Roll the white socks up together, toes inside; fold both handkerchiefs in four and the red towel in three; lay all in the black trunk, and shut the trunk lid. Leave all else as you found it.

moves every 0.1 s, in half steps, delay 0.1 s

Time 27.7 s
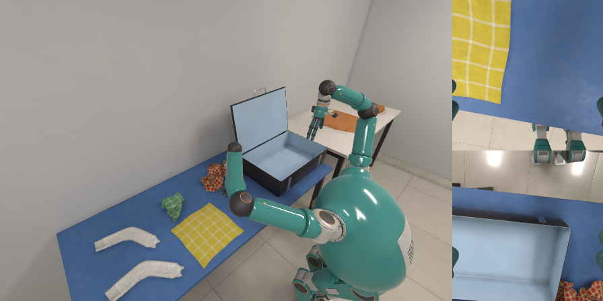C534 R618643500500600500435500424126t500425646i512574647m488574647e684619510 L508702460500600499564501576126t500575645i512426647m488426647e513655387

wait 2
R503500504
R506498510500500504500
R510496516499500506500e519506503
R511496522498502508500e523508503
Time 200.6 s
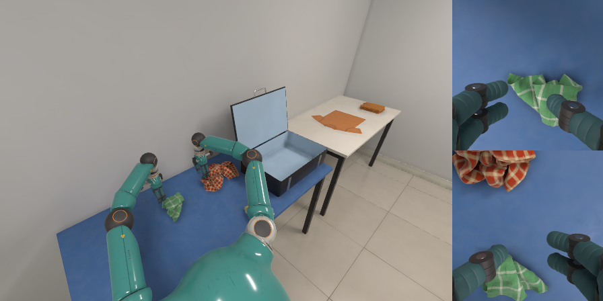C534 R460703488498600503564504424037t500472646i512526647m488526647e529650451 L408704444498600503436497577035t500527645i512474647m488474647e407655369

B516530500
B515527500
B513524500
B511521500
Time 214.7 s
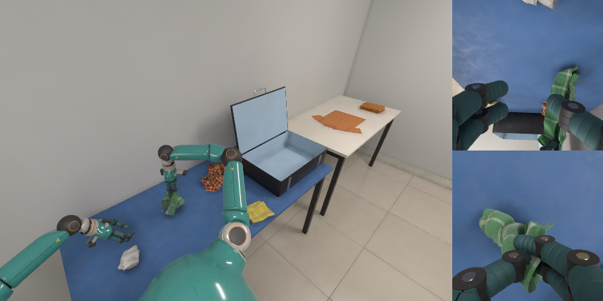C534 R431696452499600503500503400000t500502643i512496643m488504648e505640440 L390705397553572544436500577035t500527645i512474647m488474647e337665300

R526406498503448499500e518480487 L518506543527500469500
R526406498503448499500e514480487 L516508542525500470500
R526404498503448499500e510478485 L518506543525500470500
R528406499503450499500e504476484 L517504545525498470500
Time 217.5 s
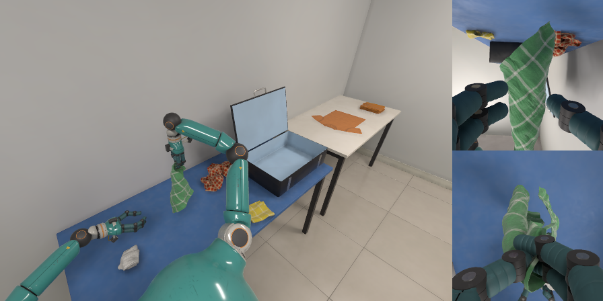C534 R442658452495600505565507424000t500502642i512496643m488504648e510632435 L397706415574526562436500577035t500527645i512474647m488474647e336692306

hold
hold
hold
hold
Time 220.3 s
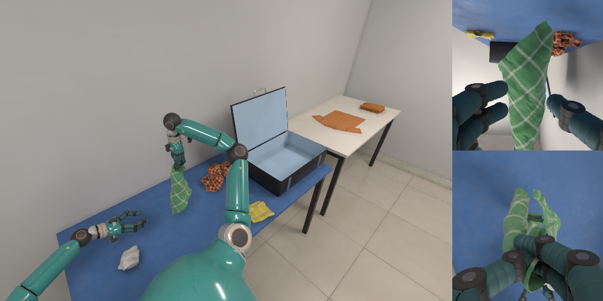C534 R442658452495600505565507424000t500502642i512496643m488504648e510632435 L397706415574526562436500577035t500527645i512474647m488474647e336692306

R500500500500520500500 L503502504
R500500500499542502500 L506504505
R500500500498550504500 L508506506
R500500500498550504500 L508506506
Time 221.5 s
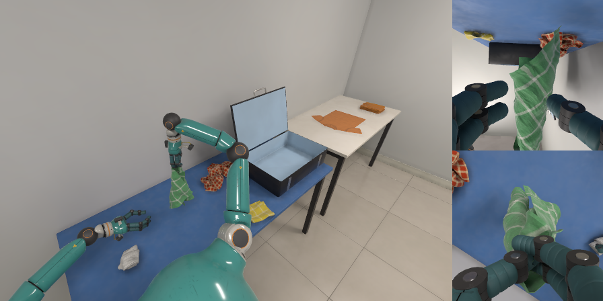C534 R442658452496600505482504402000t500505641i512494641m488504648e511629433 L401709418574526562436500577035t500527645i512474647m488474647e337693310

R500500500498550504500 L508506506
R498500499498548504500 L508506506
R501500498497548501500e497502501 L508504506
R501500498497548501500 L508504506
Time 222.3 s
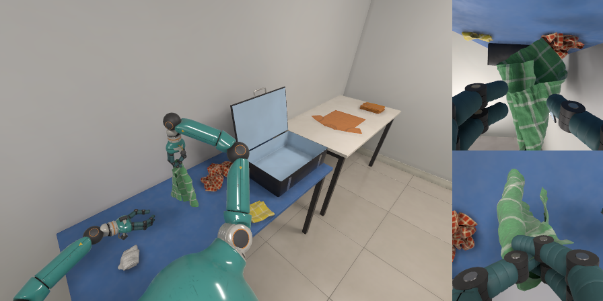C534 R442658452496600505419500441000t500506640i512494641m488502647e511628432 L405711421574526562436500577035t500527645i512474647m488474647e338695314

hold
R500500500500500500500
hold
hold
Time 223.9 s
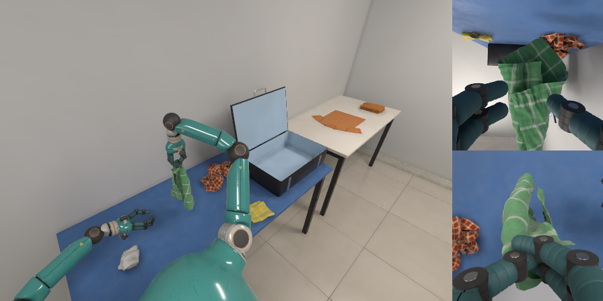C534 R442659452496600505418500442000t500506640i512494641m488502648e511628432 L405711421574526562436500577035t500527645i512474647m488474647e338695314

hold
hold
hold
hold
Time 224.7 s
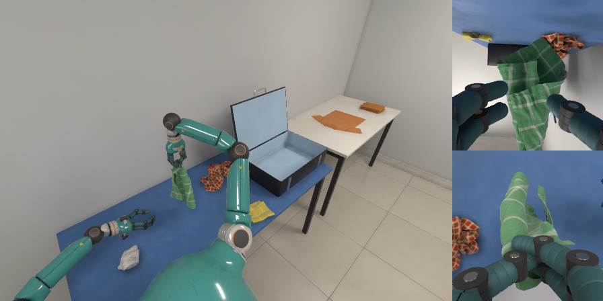C534 R442659452496600505418500442000t500506640i512494641m488502648e511628432 L405711421574526562436500577035t500527645i512474647m488474647e338695314

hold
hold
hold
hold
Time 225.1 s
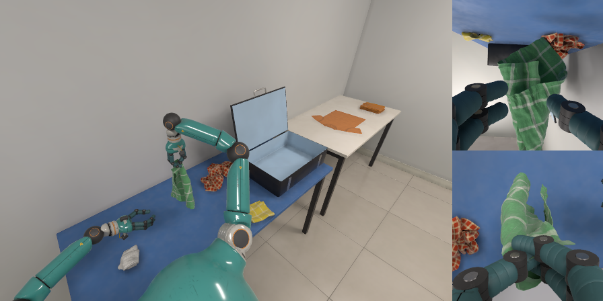C534 R442658452496600505418500442000t500506640i512494641m488502648e511628432 L405711421574526562436500577035t500527645i512474647m488474647e338695314

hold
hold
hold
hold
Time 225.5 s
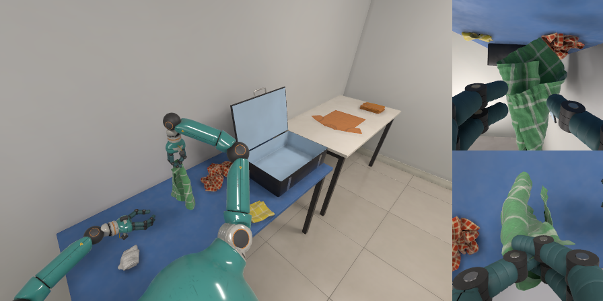C534 R442659452496600505418500442000t500506640i512494641m488502648e511628432 L405711421574526562436500577035t500527645i512474647m488474647e338695314

R500500500500510500500 L508490497495494504500
R500500500499520502500 L516480495491490509500
R500498500499524502500 L521474495490490511500
R500500500499524502500 L521476495490490511500
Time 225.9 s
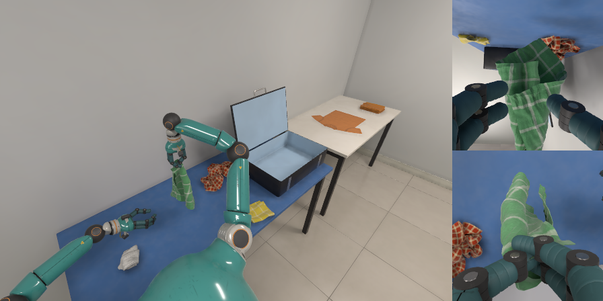C534 R442658452496600505413499450000t500506640i512494641m488502648e511628432 L407709420570531564432500574035t500527645i512474647m488474647e337688314

R500500500499524502500 L519476494489488508500
R500500500499524502500 L519476494489488508500
R502500501499522502500 L519476494490490511500
R502500501499522502500 L521476495490490511500
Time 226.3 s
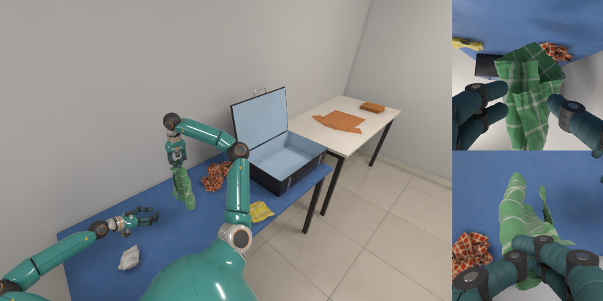C534 R442658452496600505406497466000t500506640i512494641m488502648e511628432 L411704419562540567426501568035t500527645i512474647m488474647e339668316

R500500500499524502500 L520476497490488511500
R500500500500522500500m500472482 L518476496490490511500
R500498500500514500500 L509484496493494505500
hold
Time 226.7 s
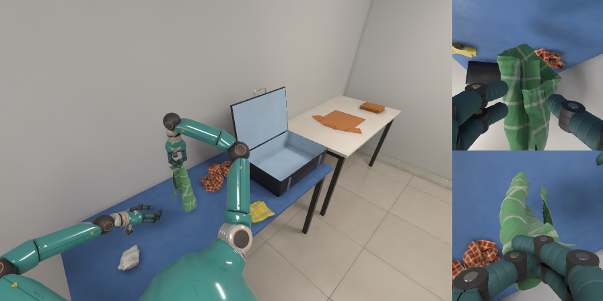C534 R442658452496600505402497482000t500506640i512494641m488502648e511627432 L415699418554550568421500562035t500527645i512474647m488474647e348643318

R498500499
hold
hold
hold
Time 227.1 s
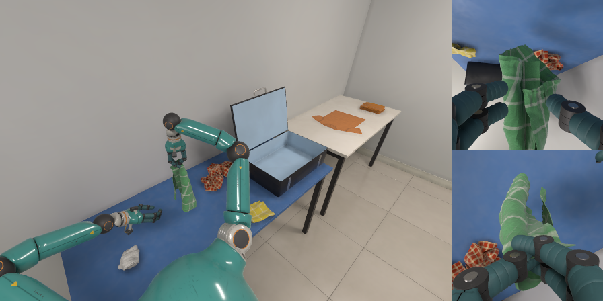C534 R442658452496600505402497483000t500506640i512494641m488502648e511627432 L415699418554550568421501562035t500527645i512474647m488474647e348643318

L516502504497490501500
L529502506496480503500
L529496506496476503500e620376533
L520496506496476503500e598418524
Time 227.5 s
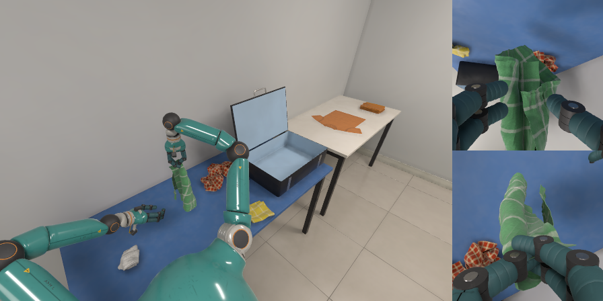C534 R442658452496600505402497483000t500506640i512494641m488502648e511627432 L419699419547551572416501554035t500527645i512474647m488474647e359630322

L515498506498478504500e567454519
L515500506498480504500e542476515
L521500507497480501500e526490516
L524500506496480500500e520496517
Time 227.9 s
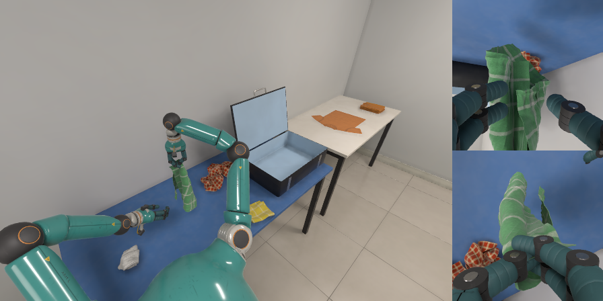C534 R442658452496600505402497483000t500506640i512494641m488502648e511627432 L422699421534553577409500541035t500527645i512474647m488474647e374618326

L523502503495478502500e521496520
L527502505495474502500e530496525
L530502507495470502500e538496531
L524502506495478502500e530498525
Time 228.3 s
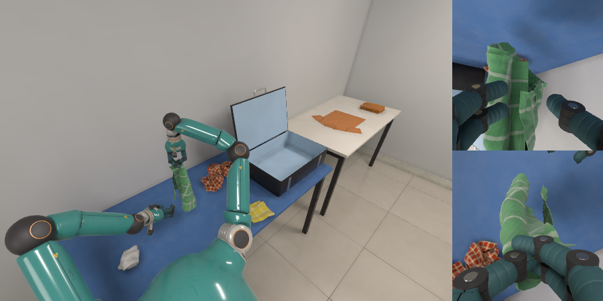C534 R442659452496600505402497483000t500506640i512494641m488502648e511627432 L428699422520556580403500524035t500527645i512474647m488474647e379617331

Le512498511
hold
hold
hold
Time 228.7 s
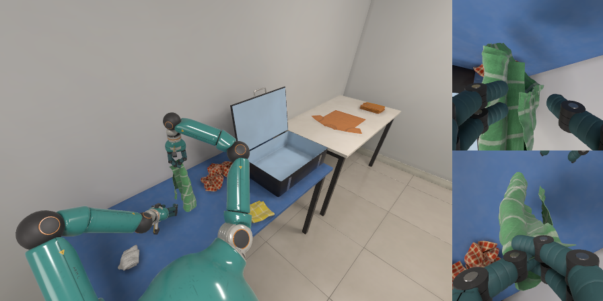C534 R442658452496600505402497483000t500506640i512494641m488502648e511627432 L430699423514558581401500517035t500527645i512474647m488474647e383616334

hold
hold
hold
hold
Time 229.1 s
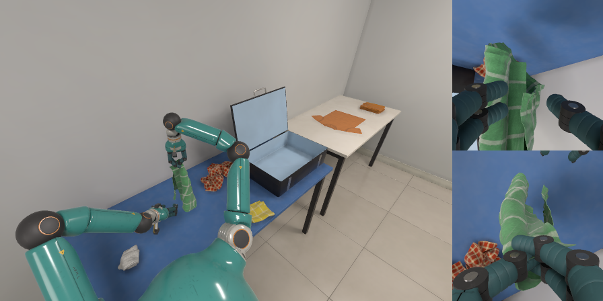C534 R442658452496600505402497483000t500506640i512494641m488502648e511627432 L430699423514558581401500517035t500527645i512474647m488474647e383617334

hold
hold
hold
L507500522e503510515
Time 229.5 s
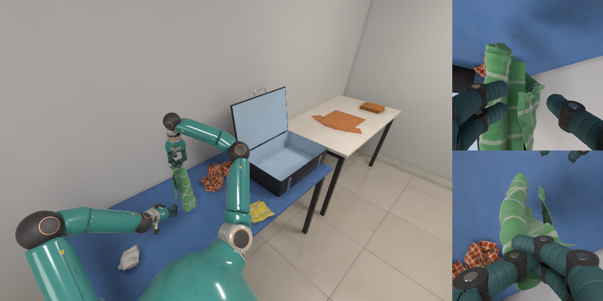C534 R442658452496600505402497483000t500506640i512494641m488502648e511627432 L430699423514558581401500517035t500527645i512474647m488474647e383617334

L513500545e507520531
L516500556e507524538
L516500556e507524538
L515498553e507524535
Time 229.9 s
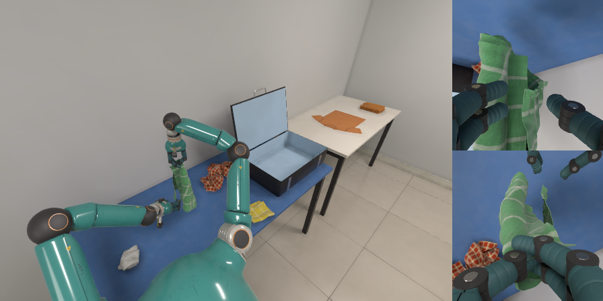C534 R442658452496600505402497483000t500506640i512494641m488502648e511627432 L433699433514558580401500517035t500527645i512474647m488474647e385621341

L513500549e506526532
L510500546e502526530
L507500542e500526527
L508498540e498526526
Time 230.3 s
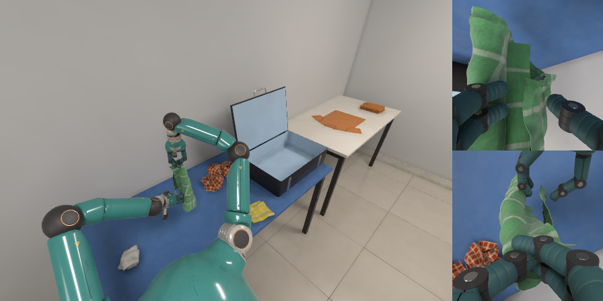C534 R442658452496600505402497483000t500506640i512494641m488502648e511628432 L435699443514558580401500517035t500527645i512474647m488474647e386625346

L507500535e499526524
L505498521e498516512
hold
L500500500
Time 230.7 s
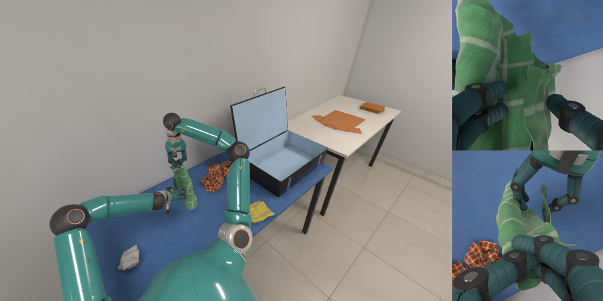C534 R442659452496600505402497483000t500506640i512494641m488502648e511628432 L436699449514558580401500517035t500527645i512474647m488474647e386630351

hold
hold
hold
hold
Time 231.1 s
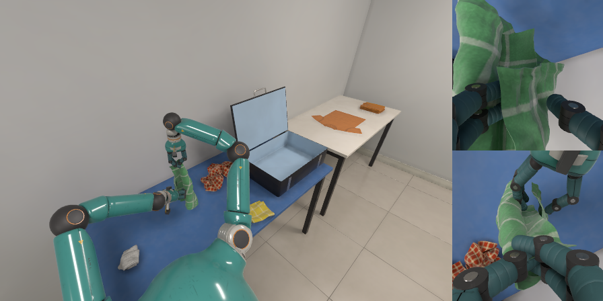C534 R442658452496600505402497483000t500506640i512494641m488502648e511628432 L436699449514557581401500517035t500527645i512474647m488474647e385630351

hold
hold
hold
hold
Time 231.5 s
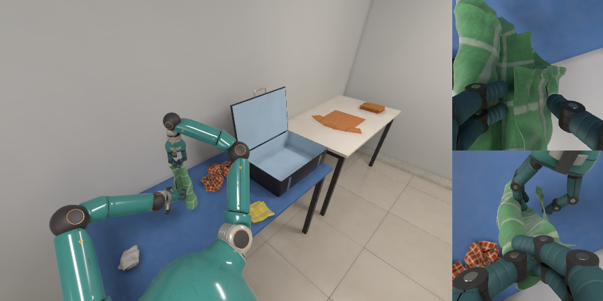C534 R442658452496600505402497483000t500506640i512494641m488502648e511628432 L436699448514557581401500517035t500527645i512474647m488474647e385630351

hold
hold
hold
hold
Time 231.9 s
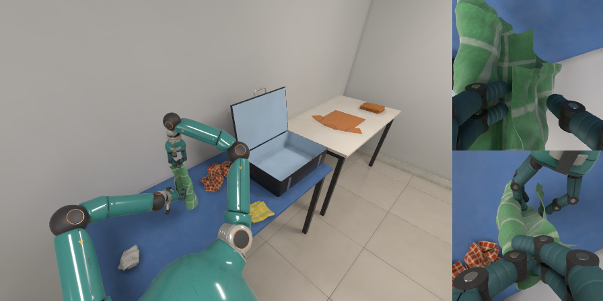C534 R442658452496600505402497483000t500506640i512494641m488502648e511628432 L436699448514557581401500517035t500527645i512474647m488474647e385630351

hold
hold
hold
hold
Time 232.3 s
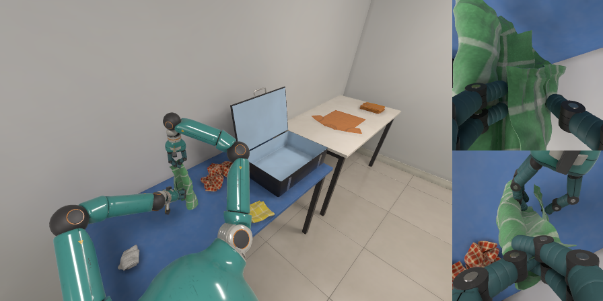C534 R442658452496600505402497483000t500506640i512494641m488502648e511628432 L436699448514557581401500517035t500527645i512474647m488474647e385630351

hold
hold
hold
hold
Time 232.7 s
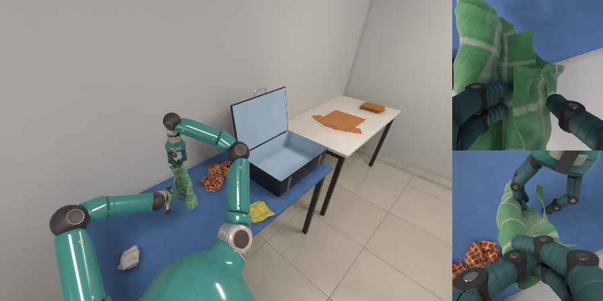C534 R442658452496600505402497483000t500506640i512494641m488502648e511628432 L436699449514557581401500517035t500527645i512474647m488474647e385630351

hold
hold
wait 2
L502500501t500497500i500504500m500504500
L504500502t500495500i500506500m500505500e494508503
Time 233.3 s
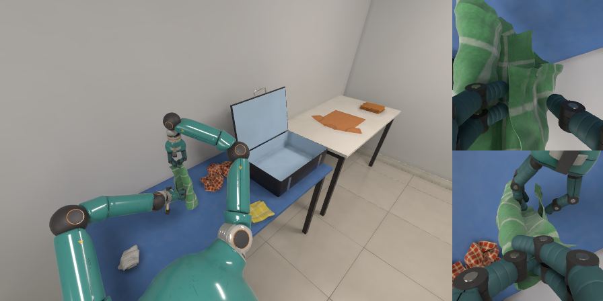C534 R442658452496600505402497483000t500506640i512494641m488502648e511628432 L436699449514557581401500517034t500526645i512475647m488475647e385630351

L505500503t500495500m500505500e490514506
L503500504t500495500i500506500m500505500e490512506
Lt500495500i500506500m500505500e494508503
Lt500495500i500506500m500505500
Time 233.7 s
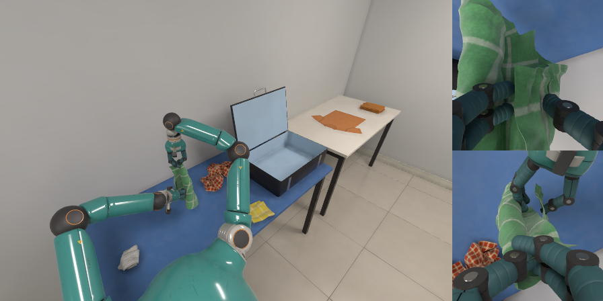C534 R442658452496600505402497483000t500506640i512494641m488502648e511627432 L437699449514557581401500517021t500520645i512482647m488481647e384632352

Lt500495500i500506500m500505500
Lt500495500i500506500m500505500
Lt500495500i500506500m500505500
Lt500495500i500506500m500506500
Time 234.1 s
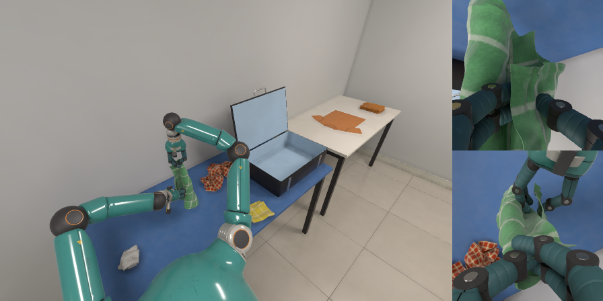C534 R442658452496600505402497483000t500506640i512494641m488502648e511628432 L437699449514557581401500517010t500514645i512488647m488486647e384632352

Lt500495500i500506500m500506500
Lt500495500i500506499m500506499
Lt500495500i500506499m500506499
Lt500495500i500506500m500505500
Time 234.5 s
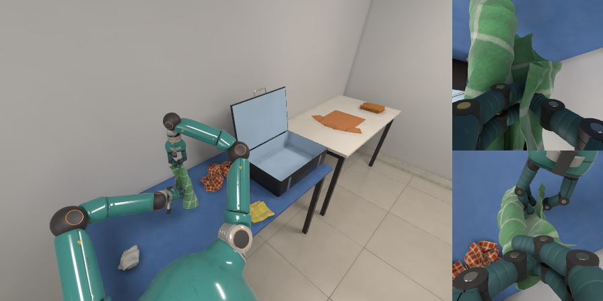C534 R442658452496600505402497483000t500506640i512494641m488502648e511627432 L437699449514557581401500517000t500508645i512495647m488493647e384632352

Lt500495500i500505500m500505500
Lt500494499m500505500
Lt500487494i500511495m500509496
Lt500474484i500522488m500520489
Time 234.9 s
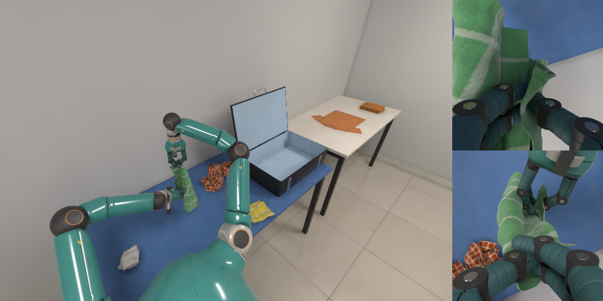C534 R442658452496600505402497483000t500506640i512494641m488502648e511627432 L436699449514557581401500517000t500507647i512496648m488495648e384632352

Lt500465474i500530481m500528482
Lt500466476
Li500527483m500526484
Lt500469478
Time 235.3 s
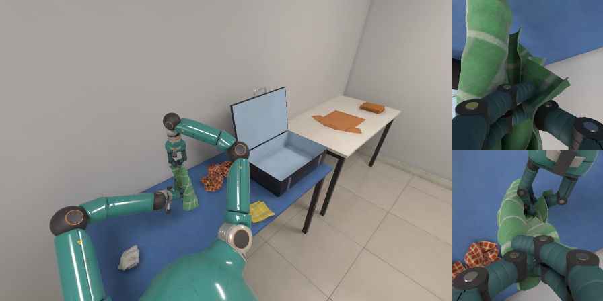C534 R442658452496600505402497483000t500506640i512494641m488502648e511627432 L436699449514557581401500517000t500503645i512500647m488497647e384632352

hold
hold
hold
hold
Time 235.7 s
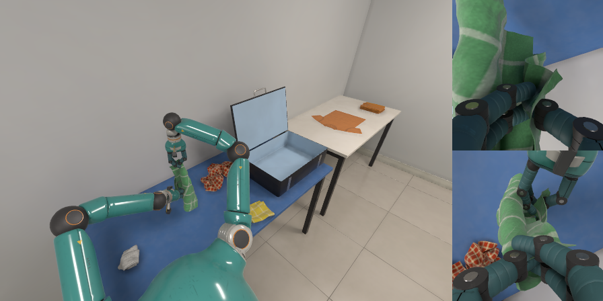C534 R442658452496600505402497483000t500506640i512494641m488502648e511627432 L437699449514557581401500517000t500503645i512499647m488497646e384632352

hold
hold
hold
hold
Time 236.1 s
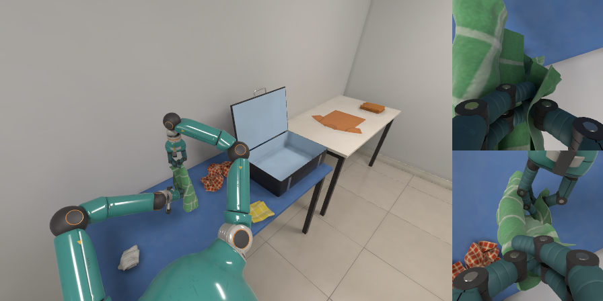C534 R442658452496600505402497483000t500506640i512494641m488502648e511627432 L437699449514557581401500517000t500503645i512499647m488498646e384632352

hold
hold
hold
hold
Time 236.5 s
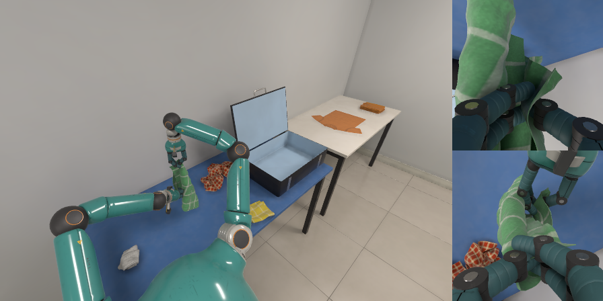C534 R442658452496600505402497483000t500506640i512494641m488502648e511628432 L436699449514557581401500517000t500503645i512498647m488498646e384632352

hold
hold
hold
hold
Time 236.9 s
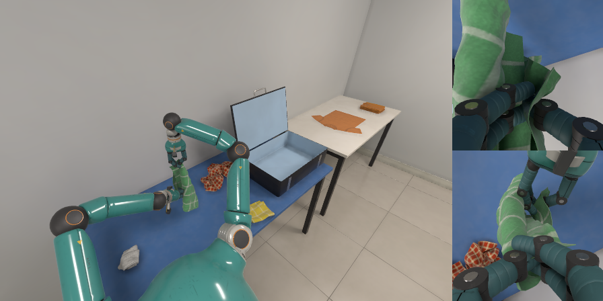C534 R442658452496600505402497483000t500506640i512494641m488502648e511627432 L436699449514557581401500517000t500503645i512498647m488498646e384632352

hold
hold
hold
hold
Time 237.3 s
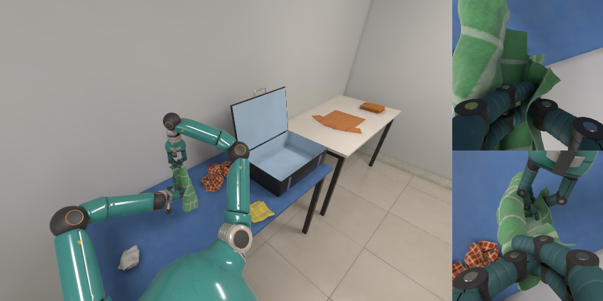C534 R442658452496600505402497483000t500506640i512494641m488502648e511627432 L436699449514557581401500517000t500503644i512498647m488498646e384632352

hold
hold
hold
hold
